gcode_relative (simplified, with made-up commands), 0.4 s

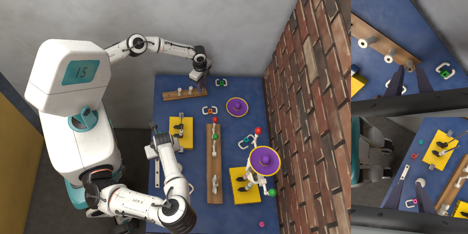R 299 -116 215, 1 15 -99, 100 -7 0, 34. L 645 214 51, 8 -14 -99, 85 53 -1, 30. Base. Camera 177 -539 1474, 17 41 -90, 93 -37 1

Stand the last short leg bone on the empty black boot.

T2 G91 G1 X0.0 Y0.0 Z-8.1 A0.0 B0.0 C0.0 S0.0
